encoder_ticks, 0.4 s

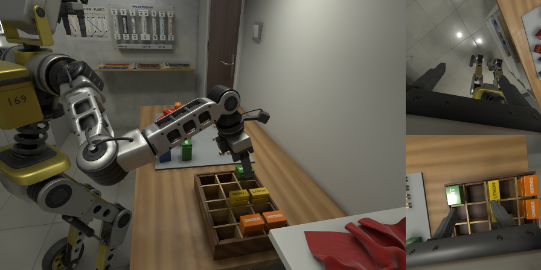R joints 126 125 -100 99 -112 92 10, 209 -667 139, 26 -23 -94, -63 -77 1, 69. L joints -9 139 42 101 144 -100 39, 325 240 411, 0 0 -100, 0 -100 0, 110. Torso joints 373. Base. Camera -294 -850 507, 75 47 -47, 55 -83 4
3478,3474,908,3174,773,3095,2166,69,1950,3628,2526,3200,3681,911,2494,110,373,0,0,2048

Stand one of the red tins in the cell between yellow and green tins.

3496,3431,807,3389,781,3111,2391,69,1950,3628,2526,3200,3682,911,2494,110,373,0,0,2048
